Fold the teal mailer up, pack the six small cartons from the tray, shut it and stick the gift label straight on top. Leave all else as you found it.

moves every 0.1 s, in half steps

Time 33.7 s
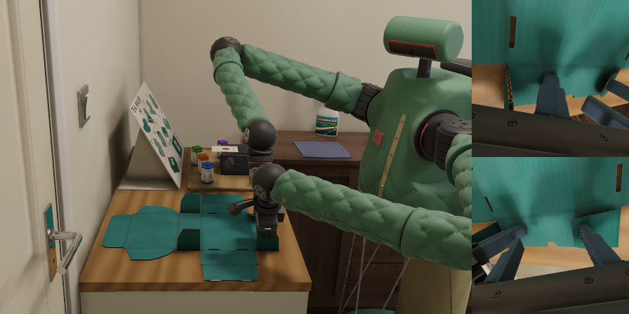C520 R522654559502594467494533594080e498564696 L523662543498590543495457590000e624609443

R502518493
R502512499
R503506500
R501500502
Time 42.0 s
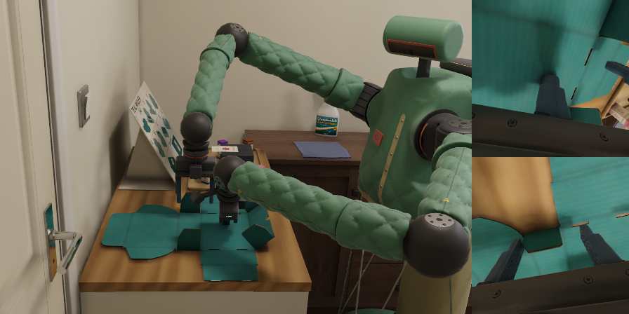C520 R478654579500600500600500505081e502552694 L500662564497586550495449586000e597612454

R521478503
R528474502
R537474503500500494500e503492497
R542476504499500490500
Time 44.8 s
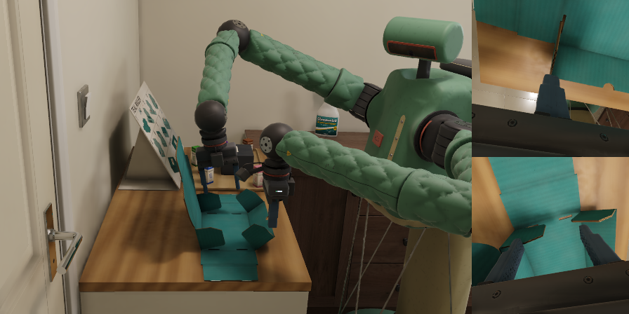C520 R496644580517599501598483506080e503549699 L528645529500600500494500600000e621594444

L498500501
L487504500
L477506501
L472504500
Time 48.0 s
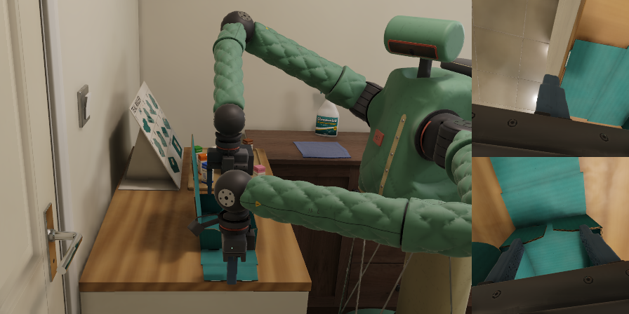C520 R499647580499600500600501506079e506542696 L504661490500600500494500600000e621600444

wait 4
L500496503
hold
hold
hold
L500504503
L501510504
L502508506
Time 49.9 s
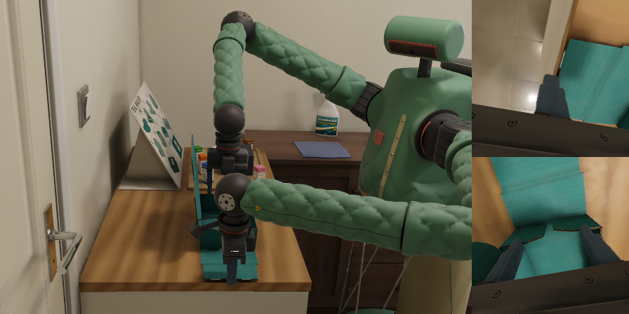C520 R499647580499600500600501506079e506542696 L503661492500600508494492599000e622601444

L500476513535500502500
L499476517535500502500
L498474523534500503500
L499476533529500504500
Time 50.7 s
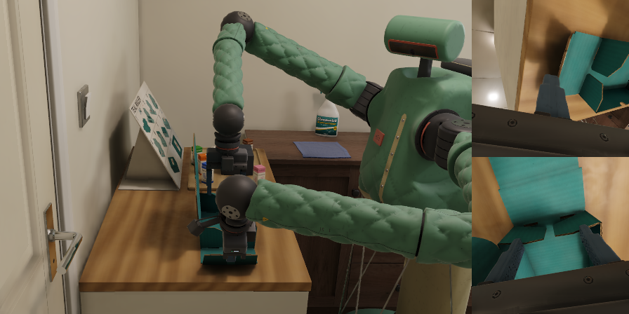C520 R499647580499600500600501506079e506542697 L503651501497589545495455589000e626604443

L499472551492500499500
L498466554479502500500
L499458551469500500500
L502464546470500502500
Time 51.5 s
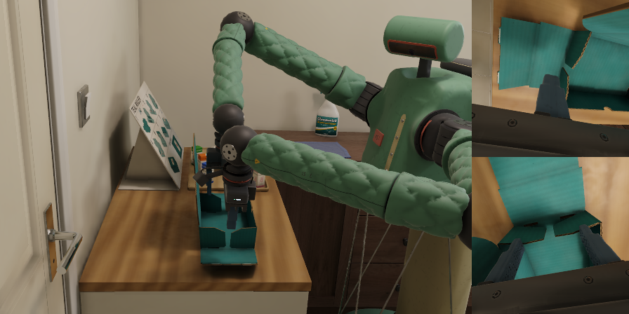C520 R499647580499600500600501506079e506543696 L503640518494599515494484599000e615594446

L503490529481500506500
L503492529480500507500
L504494526481500506500
L503494516488500502500
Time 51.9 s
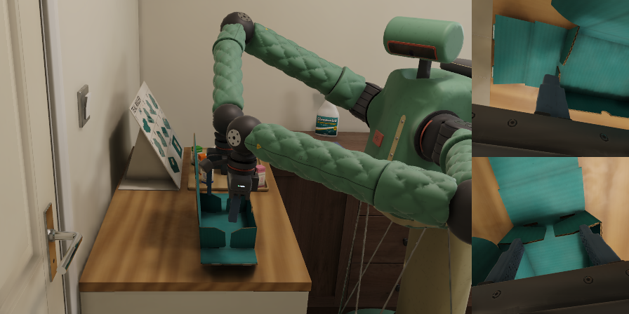C520 R499647580499600500600501506079e506543696 L503639524490599501494498600000e610591448

L501496507496500501500
hold
hold
L502500480503500497500
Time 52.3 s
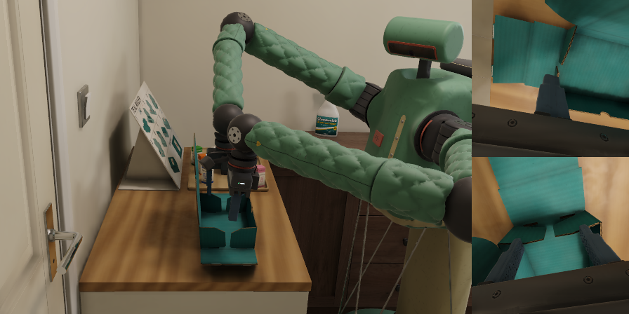C520 R499647580499600500600501506079e506543696 L503639524489599499494500600000e609591449

L501504457506500495500
L501508433509500495500
L500512419510500494500e535512486
L500514411512500492500
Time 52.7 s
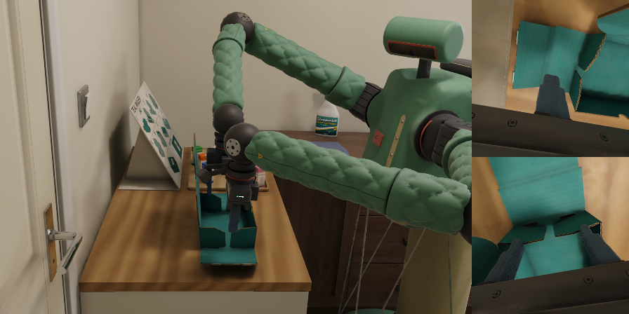C520 R499647580499600500600501506080e506543696 L503641511494600506494494600000e617593446

L500514413512500492500
L500524426515500493500
L501534442519500494500
L500554466524500498500
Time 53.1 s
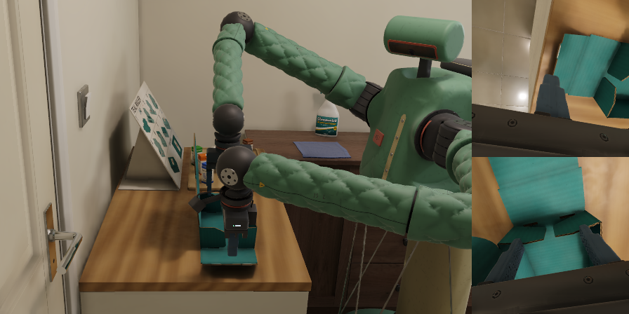C520 R499647580499600500600501506079e506543696 L503647494499598518494482598000e623598444

L500568487528500502500
L501558510527500504500e506530498
L499540524524500503500
L499514533517500501500
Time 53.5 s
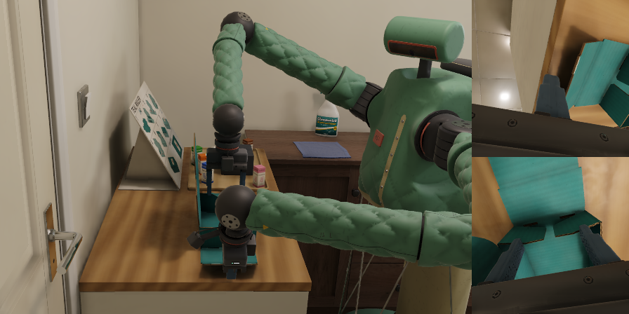C520 R499647580499600500600501506079e506543697 L503660495497593537495463593000e627604443

L499492533513500500500
L500476534510500499500
L500468531508500501500
L498466535507500502500
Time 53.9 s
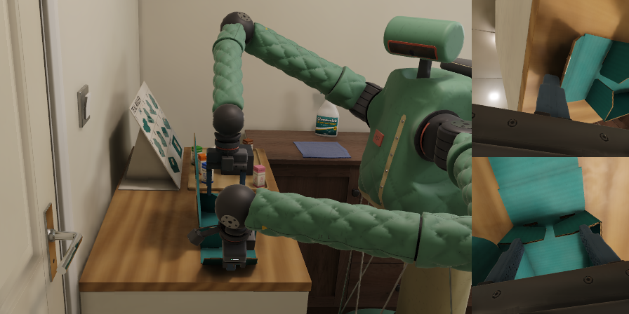C520 R499647580499600500600501506080e506543697 L503656501498589545495455589000e626605443

L498466538
L498462538497500500500
L498456538489500499500
L498452544477500498500e456468513
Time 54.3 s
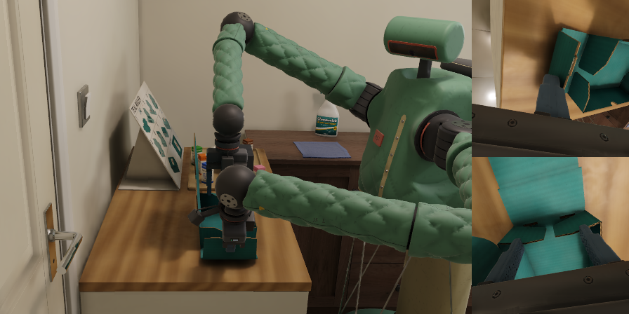C520 R499647580499600500600501506079e506543697 L502650508497590544495456590000e623602444

L498456547470500499500
L501466544470498502500
L503480534475498505500
L505484530478500505500
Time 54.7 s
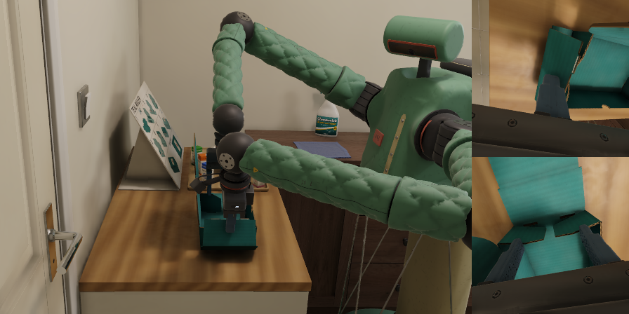C520 R499647580499600500600501506079e506543696 L502642517496597523494477597000e616596446

L506486529480500504500
L505490530481498506500
L505492527481498506500
L505492527478500505500
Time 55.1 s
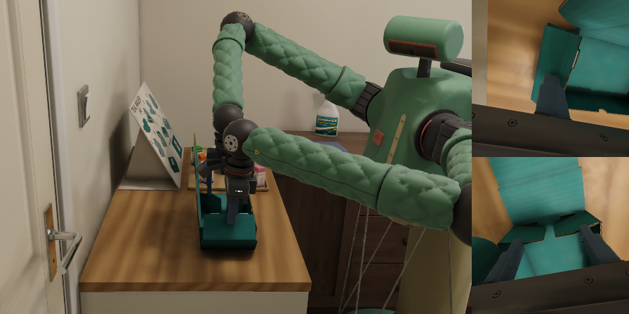C520 R499647580499600500600501506079e506542696 L503640523492599509494491599000e611592448

L505494527481500506500
L504496517490500503500
L502496506496500501500
L501498502
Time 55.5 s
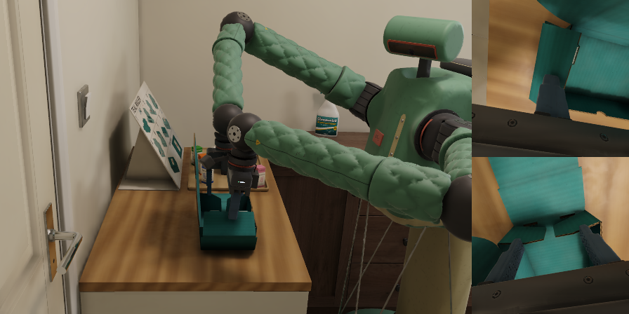C520 R499647580499600500600501506079e506542696 L503639526489599500494500600000e608590449

hold
L500498503500500500540
L500498503500500500540
L500498503500500500540
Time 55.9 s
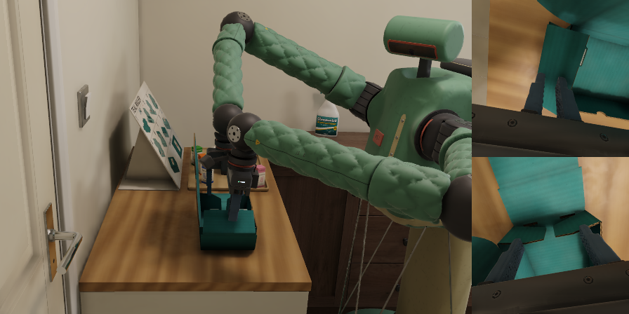C520 R499647580499600500600501506080e506543696 L503639526489599499494500600028e608590449

L500498503500500500540
L501498502500500500522
hold
hold
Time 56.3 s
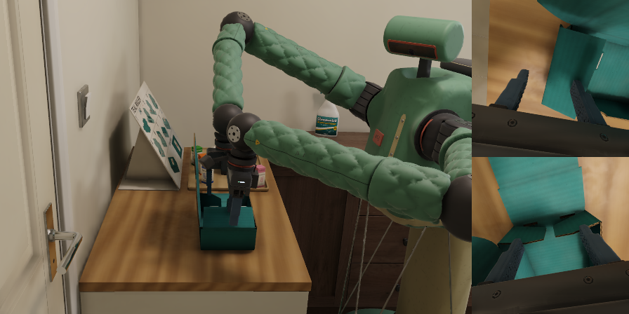C520 R499647580499600500600501506080e506543696 L503639526489599499494500600060e608590449

L501502504500500503500
L501506507500500506500
L496512514499500508500e496504501
L490518522499500514500
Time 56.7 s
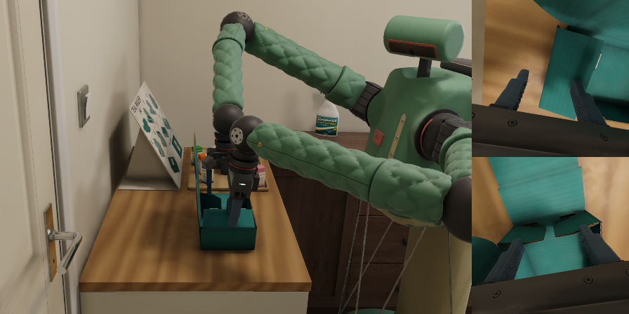C520 R499647580499600500600501506080e506542696 L502641528484599499494500600060e609591449

L485524523498500520500
L484528516498500523500
L482530510498500525500
L480528504498500528500
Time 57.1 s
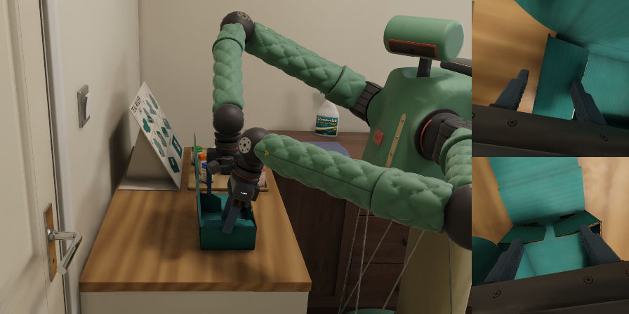C520 R499647580499600500600501506080e506542696 L499647531467594498494500600060e610594448

L479528502497500531500
L477528501499500533500
L475532498499500533500e515530493
L472538492496498532500e513530494
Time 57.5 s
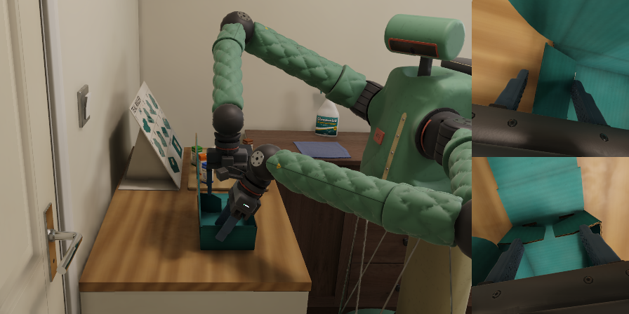C520 R499647580500600500600500506080e506543696 L494653531446584498494499600061e615600446

Re494520492 L473540489496498532500e512534495
L481532490496500527500
L490512495497500518500
L497506497
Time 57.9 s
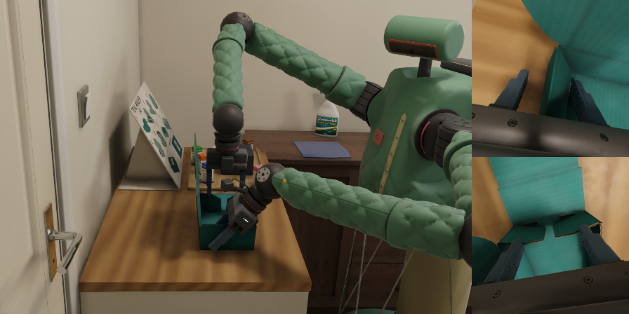C520 R499647580500600500600500506079e506543696 L491657530434575496495500600061e617605445

hold
hold
L499508498500500503460
L499508498500500503460
L499508498500500503460
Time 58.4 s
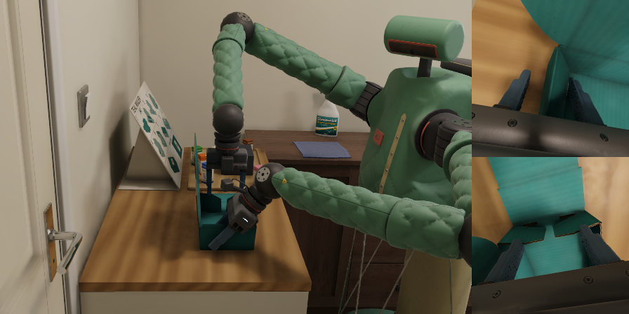C520 R499647580500600500600500506079e506543696 L491658530435576496494500600044e617605445

L500508497501500504460
L499508493500498506474
hold
hold
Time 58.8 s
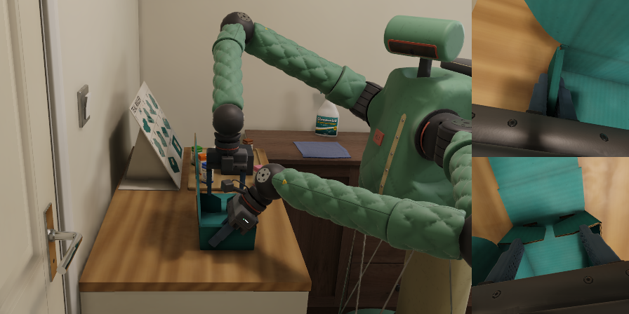C520 R499647580500600500600500506079e506543696 L491658529434575496494500600010e618605445

hold
L500510500500500503497
L500516500
L498522501
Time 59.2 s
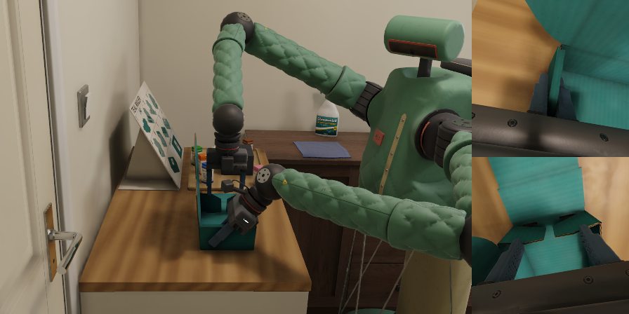C520 R499647580500600500600500506079e506543696 L491658529434575496494500600009e618605445

L498530501
L498532501
L498532501500500503500
L498524501
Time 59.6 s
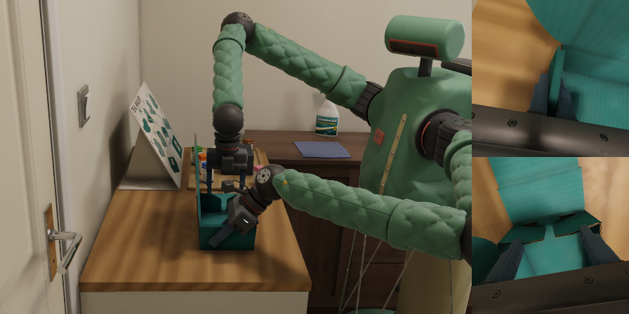C520 R499647580500600500600500506079e506543696 L491658529434575496494500600009e618605445

L498512501
L498504501
hold
hold
hold
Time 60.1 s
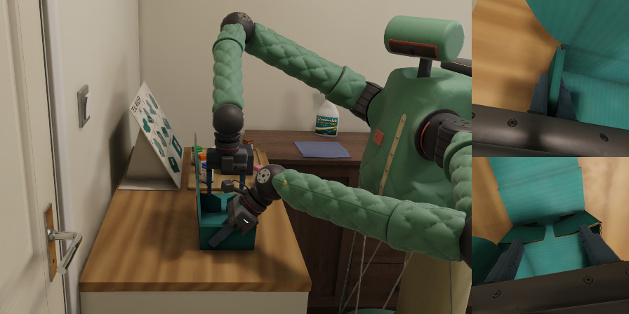C520 R499647580500600500600500506079e506543696 L491658529434575496494500600008e618606445

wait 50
L498512501
L498520501
L498528501e496508501
L498536501e494512502
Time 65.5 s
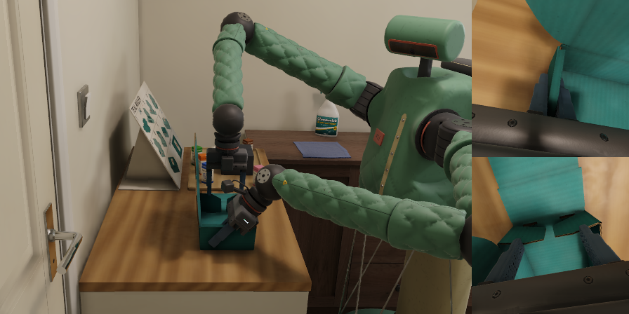C520 R499647580500600500600500506079e506543696 L491658529434575496494500600009e618605445

L498538501
L498536501
L498526501500500503495
L498516501
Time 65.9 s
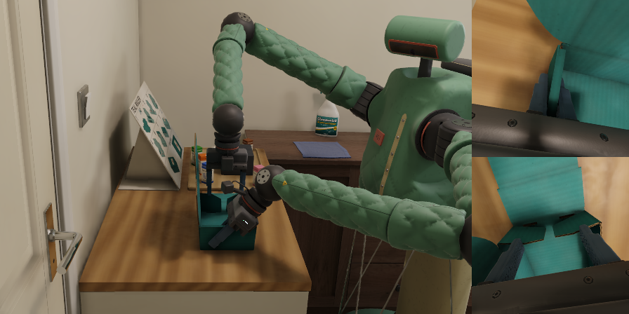C520 R499647580500600500600500506079e506543696 L491659529434575496494500600009e618605445

L498508501
L498500501
L498498501
hold
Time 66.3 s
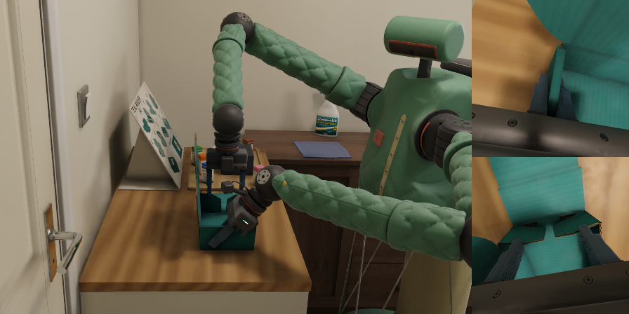C520 R499647580500600500600500506079e506543696 L491659529434575496494500600009e618605445

hold
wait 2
R501498504
R504476505e503494497
R516468507e507486502
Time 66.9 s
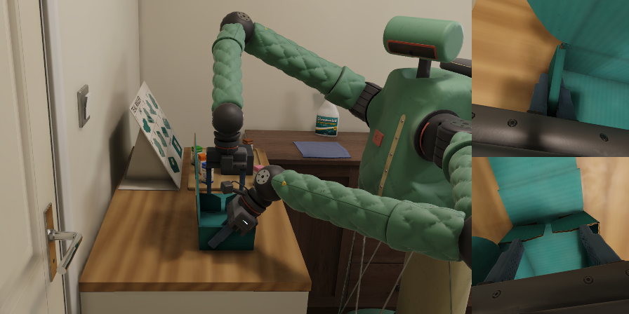C520 R499646580500600500600500505080e507542697 L490659529434575496494500600009e618605445

R530472511e505488503 L503498503
R533480511
R525486508
R512494505
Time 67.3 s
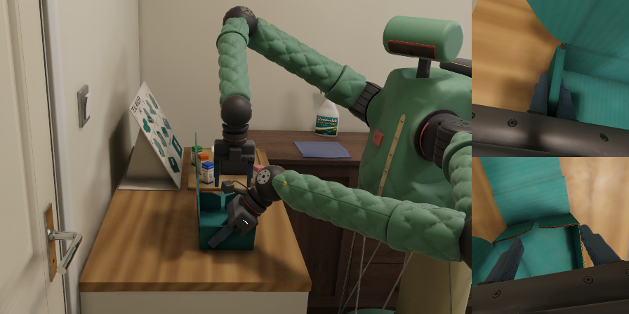C520 R504641582500600500600500505080e509538699 L491658529433575496494500600009e618605445

hold
hold
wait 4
R503498503
hold
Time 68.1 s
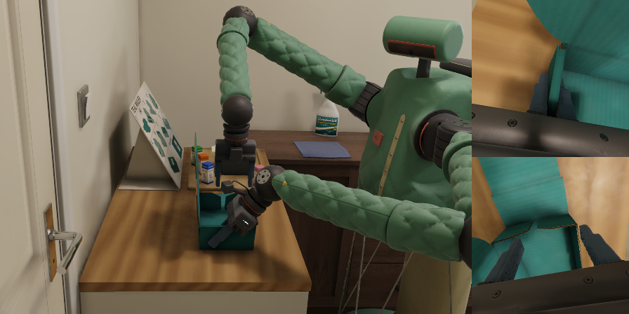C520 R505641582500600500600500506080e509538699 L490658529434575496494500600009e618605445

hold
hold
R501498517500484500460 L502500493
R500496531500468500460 L502500480
R500494540500462500460 L502500475
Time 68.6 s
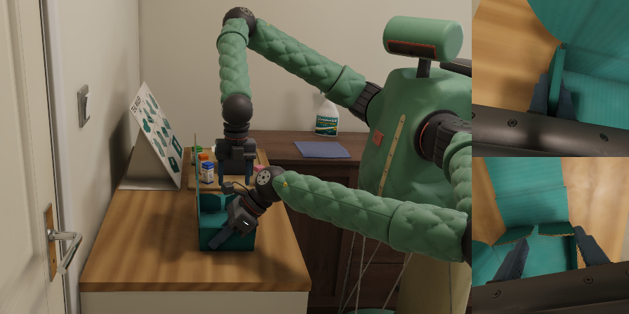C520 R505641585500600501599500517054e508539703 L491658527434575496494500600009e620605445

R500496540500460500460e492522533 L504500473
R498496538500462500464e493520532 L504500473
R500496537500462500500e494522534 L501500473
R501496538500460500500e494524536 L501500473
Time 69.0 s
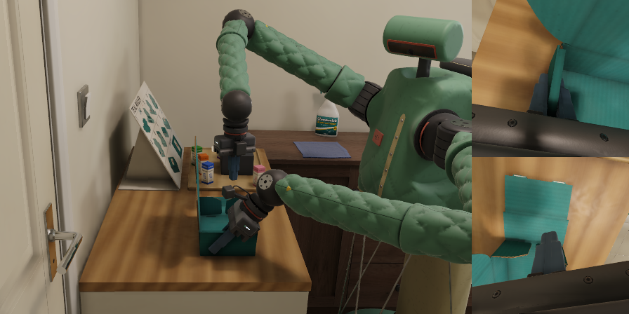C520 R504640592500600500591500542000e508542712 L491658522434575496494500600009e624605443

R500496537500460500500e494524534 L502500475
R497498534500462500500e495522528 L500498484
R497500531500462500500
R496502529500462500500 L500500500
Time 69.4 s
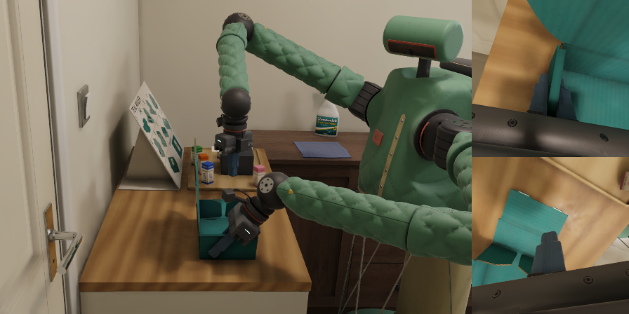C520 R504640599499600500574500567000e508545720 L491658517434575496494500600009e627605443

R495504525500464500500
R494506518500472500500
R498506513502478499500
R498504510500480500500
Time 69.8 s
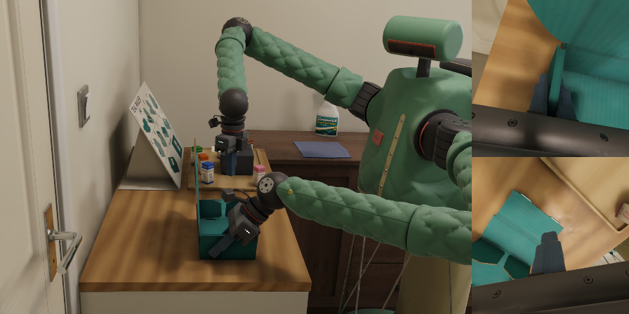C520 R502642604500600500554500584000e507549725 L491658517434575496494500600009e627605443

R496504511500478500500e494514502
R493508511500472500500e493516501
R491514511500466500500e490524501
R489520509500462500500e487532500
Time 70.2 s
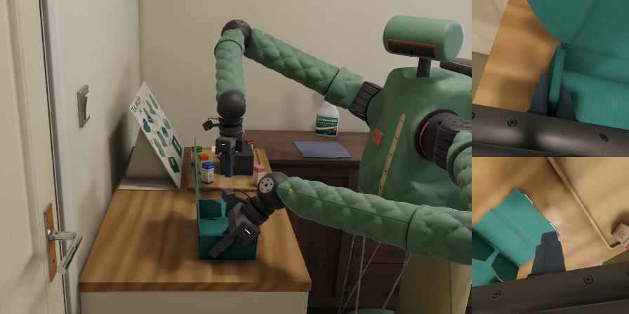C520 R500644606500600500535500594000e507552727 L491658517434575496494500600009e627605443

R488520508500462500500e487532498
R488520505500462500500e487530498
R490520506500464500500e487530498 L501498502
R490526506500468500500e487528498
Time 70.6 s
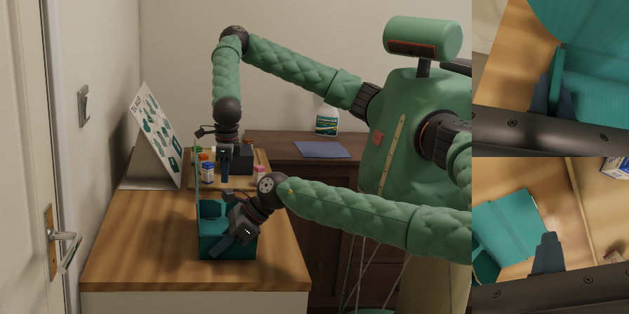C520 R498649607500600501507499600000e505557727 L491658517434575496494500600009e627605443

R492534506500474500500
R495546507500484500500
R498552507
R501532504498498501500
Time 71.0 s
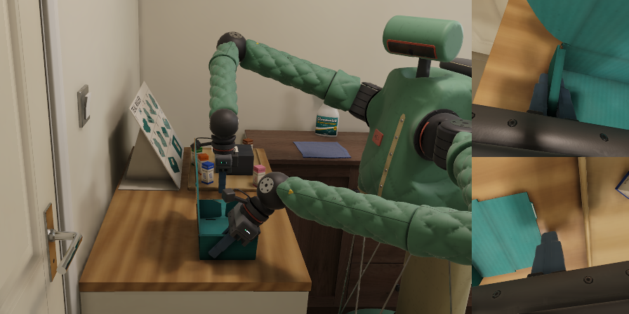C520 R496659608500600501494499600000e503563727 L491658517434575496494500600009e627605443

R503508503
hold
hold
R500504500
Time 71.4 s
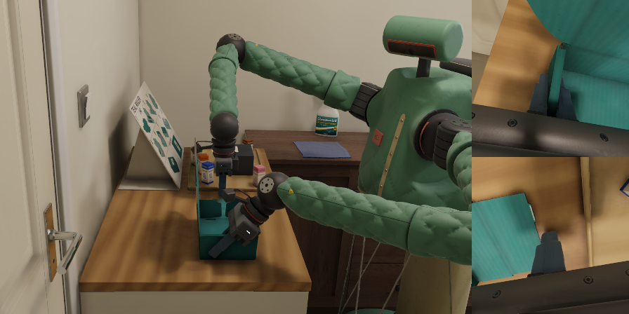C520 R496660608500600500494500600000e503564727 L491658517434575496494500600009e627605443

R499508498
R500510500
R500508500
R501504492
